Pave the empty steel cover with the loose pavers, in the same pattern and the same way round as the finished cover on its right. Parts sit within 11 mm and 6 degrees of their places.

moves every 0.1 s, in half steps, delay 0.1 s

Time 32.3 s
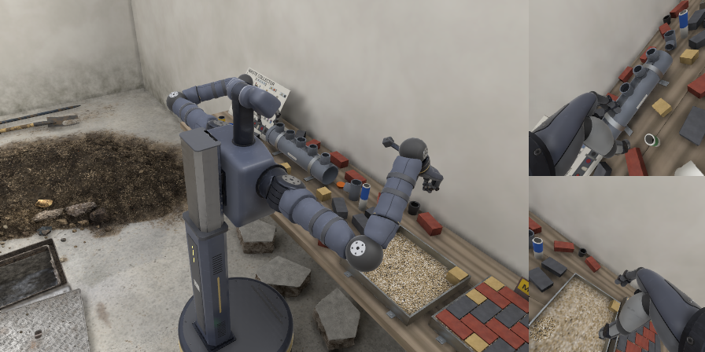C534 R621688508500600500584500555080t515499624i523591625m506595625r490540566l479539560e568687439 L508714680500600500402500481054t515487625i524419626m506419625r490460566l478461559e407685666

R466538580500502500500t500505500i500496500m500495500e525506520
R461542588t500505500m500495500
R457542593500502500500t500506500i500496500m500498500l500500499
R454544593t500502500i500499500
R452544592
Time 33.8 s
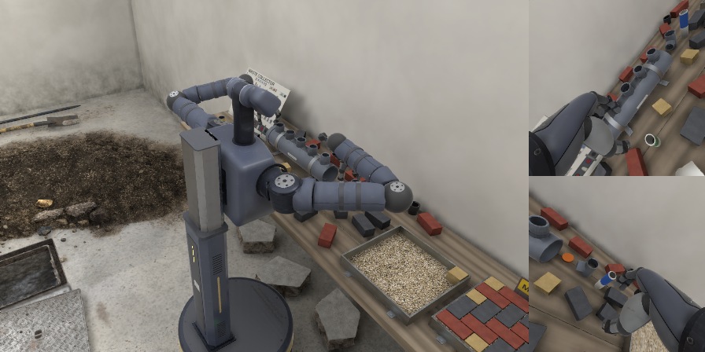C534 R584725579500600500586500551066t515506624i524587625m506588625r490540566l479539559e601679495 L508714680500600500402500481054t515487625i524419626m506419625r490460566l478461559e407685665

R456564582500502500500
R459568581
R463572577
R467574570501502501500
R473574559e485542570
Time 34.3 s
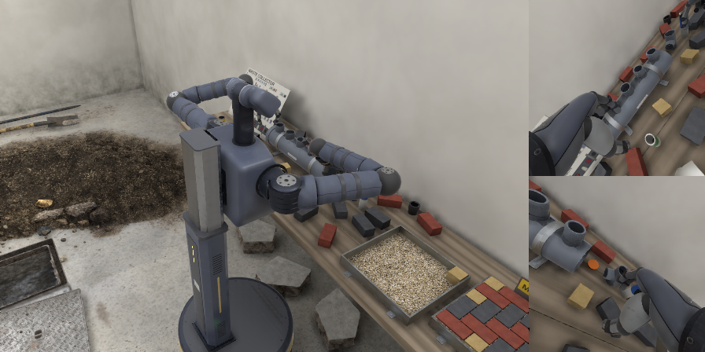C534 R573744601500600499587501550066t515506624i524587625m506588625r490540566l479539559e601689524 L508715680500600500402500481054t515487625i524419626m506419625r490460566l478461559e407685665

R483566549e483534558
R491552534501500499500
R495536520
R499516507
R499504501
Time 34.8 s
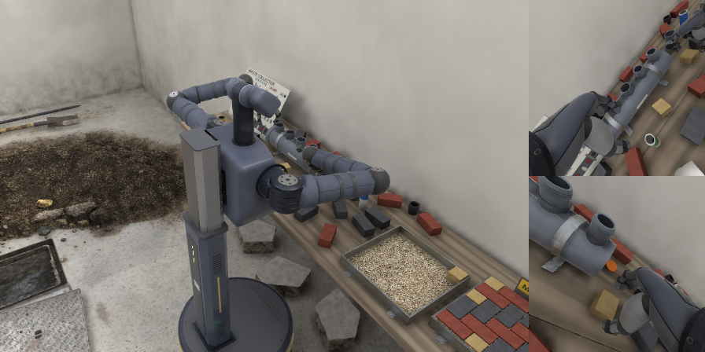C534 R570756609500600500587500550066t515506624i524587625m506588625r490540566l479539559e598696533 L508715680500600500402500481054t515487625i524419626m506419625r490460566l478461559e407685665

hold
hold
R501524499500502500500
R501546499t500504500i500496500m500496500
R501544499t500512500i500488500m500488500
R501528499t500512500i500488500m500488500
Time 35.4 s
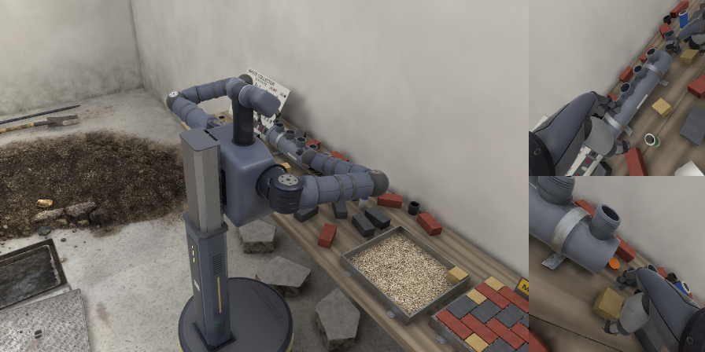C534 R570762609500600500587500549062t515508624i524585625m506586625r490540566l479539559e597700534 L508715680500600500402500481054t515487625i524419626m506419625r490460566l478461559e407685665

R501512499t500511500i500488500m500488500
Rt500502500i500499500m500496500
R500502500t501515498i499493499m500494498r500501499l500500499
Rt502532491i498485496m500486495r500500497l500500498
Rt504544484i498478494m500480492l501500497
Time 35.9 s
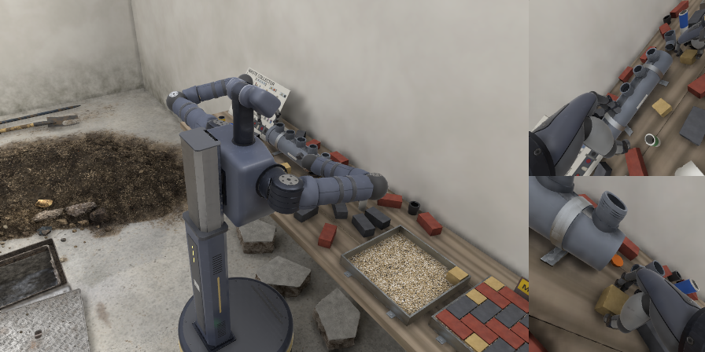C534 R570764609500600500587500549043t515517624i523575625m506575625r490540565l479539558e597701534 L508715680500600500402500481054t515487625i524419626m506419625r490460566l478461559e407685665

Rr500500497
R501496499t504544483i498476494m499477492r500500497l501501497
R504478496e504480496
R508456491t505544483r500500497l500500498e507468490
R513434482t505543483r500501497l500500498e513456474
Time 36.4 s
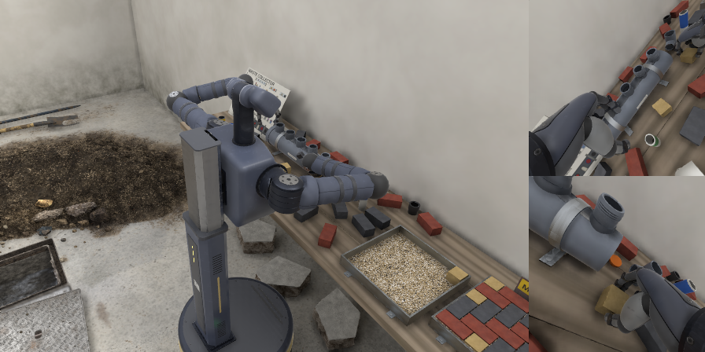C534 R571760608500600500587500549042t515518624i524575625m507575625r490540560l479540554e598698532 L508715680500600500402500481054t515487625i524419626m506419625r490460566l478461559e407685665

R521422471t505542484m499478492l500500498
R537426453t504540485i498477494m499479493r500501498l500501498
R550438435t504539486i498478494m499480493r500501498
R557446425l500501499
R558450423500498500500t504538487i497479495r500501499l500501499e505472389
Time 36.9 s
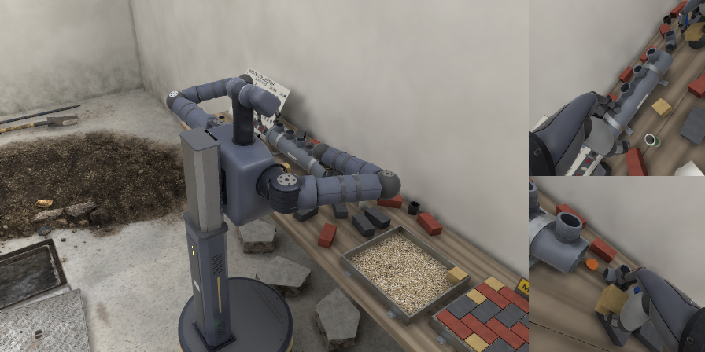C534 R582743594500600500587500549042t515518624i524575625m506575625r490541557l478541552e602688513 L508715680500600500402500481054t515487625i524419626m506419625r490460566l478461559e407685665

R560458422r500501499l500501499e497472384
R561464420e488480382
R562482419500498500500e478498386
R565498419e471506385
R566508414
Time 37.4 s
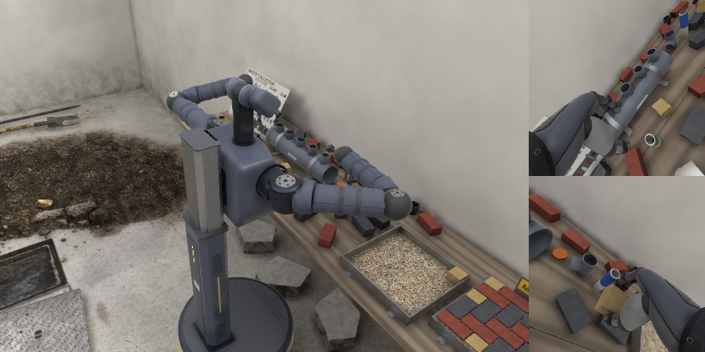C534 R599736573500600500586500551042t515518624i523575625m506575625r490542556l478542551e598685481 L508714680500600500402500481054t515487625i524419626m506419625r490460566l478461559e407685665

R565510416
R565510416
R565510416499498499500
R565512416
R565512416500498500500
